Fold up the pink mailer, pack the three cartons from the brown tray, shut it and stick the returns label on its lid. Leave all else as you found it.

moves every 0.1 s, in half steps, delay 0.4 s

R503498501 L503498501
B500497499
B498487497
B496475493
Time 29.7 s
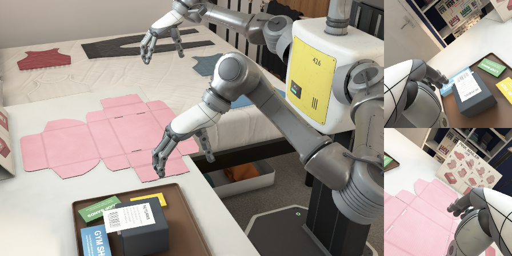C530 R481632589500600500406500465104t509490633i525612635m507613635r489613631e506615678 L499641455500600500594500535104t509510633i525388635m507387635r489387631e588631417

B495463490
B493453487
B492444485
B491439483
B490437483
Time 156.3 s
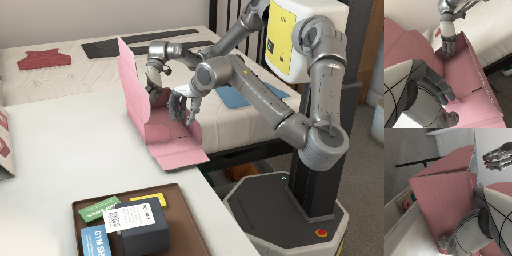C530 R457691619440573467543494410004t516538634i524557634m506557635r489557631e525687718 L499666548487599500558507419020t516468634i525431636m507431636r489430631e588650486

R501500502t501518494i499493497m500495497r500496499 L518498497501504497500
R501504502t500502500i500499500m500499500r500499500 L553500483505510494500
Rt500499500i500501500m500501500r500501500 L580502473508514493500
R503506501 L589504470508516491500
L576504474508516491500e567482492
L552502484504512492500e541494498
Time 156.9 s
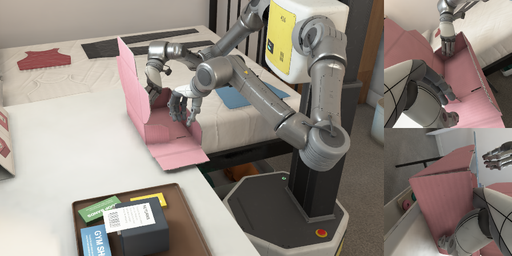C530 R456691619440573467543494410004t516537634i524558634m506557635r489557631e525687718 L500667548488599500557507418020t516468634i525431636m507431636r489430631e589650486

R499496503502500499500t500498499i500504500m500504500r500504500 L527500494503506495500e518494498
R501484502505502496500t499494500i500510501m500510500r500509499 Le504496499
R502468499508502491500t500497500i500506501m500507500r500507500 L504498501
R503454497511504488500t499496500i501507501m500508500r500509500
R501458497509504489500t499497500i501506500m500506500r500507500 L503498501
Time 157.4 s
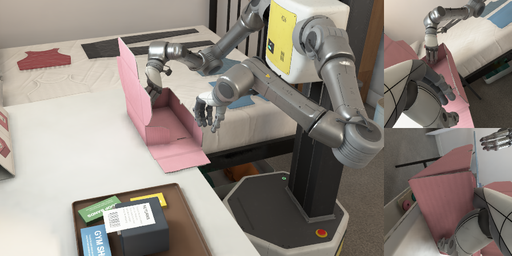C530 R457692618441573467542494410008t516535634i524559634m506559635r489559632e525687718 L519668541494600507547509412020t516468634i525431636m507431636r489430631e608645483

R500476500505502494500t500498500i500505500
R501492502
hold
hold
Rt499497500i501504500m500503500r500504500
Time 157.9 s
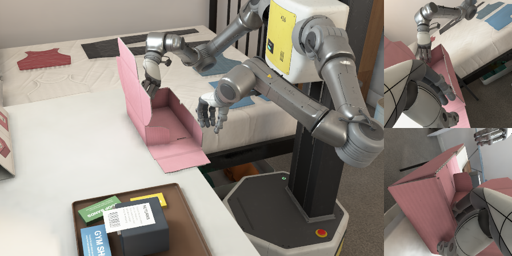C530 R457684618446580474540497408024t515530634i525569635m506570635r489571631e517682716 L521668541495600508547509412020t516468634i525431636m507431636r489430631e610644482

Rt499493500i501507500m500507500r500507500
Rt498490500i500510500m500510500r500510500
Rt498489500i500511500m500511500r500510500
Rt498489500i500511500m500511500r500511500
Rt498489500i500511501m500511500r500511500
Rt498489500i500511501m500511500r500511500
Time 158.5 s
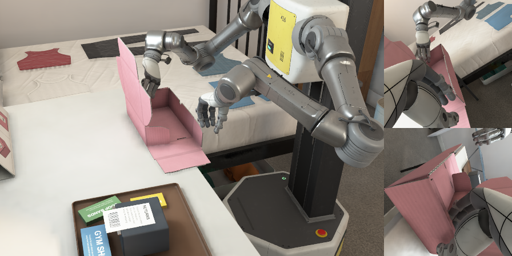C530 R457683618446581475539498408033t515526634i525575635m506576635r489576631e516681715 L521668541495600508547509412020t516468634i525431636m507431636r489430631e609644482

Rt498489500i500511500m500511500r500511500
Rt498489500i500510500m500511500r500511500
Rt498489500i500511500m500511500r500511500
Rt498490500i500510500m500511500r500511500
Rt499490498i500510498m500510499r500510499
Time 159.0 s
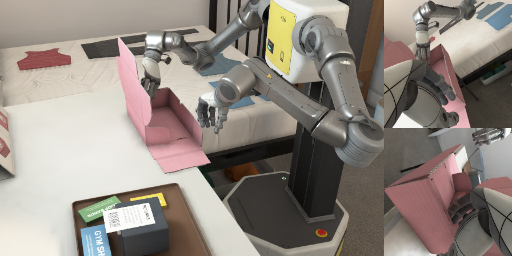C530 R457683618446581475539497408068t512509634i525593636m506593635r489594631e516681715 L520668541495600508547509412020t516468634i525431636m507431636r489430631e609644482

Rt499490496i500510496m500510497r500510497 Lt500501500i500498500
Rt499489494i500510494m500511495r500510495 Lt498512502i501483500m500493500r500498501
Rt499488494i500511494m500511494r500511494 Lt494535501i501457495m500470499r500482501
Rt499488495i500511493m500511493r500511493 Lt492558489i500439483m500445489r500455495
Rt499488495i500511492m500511492r500510492 Lt493556480i499449479m500443481r500441485
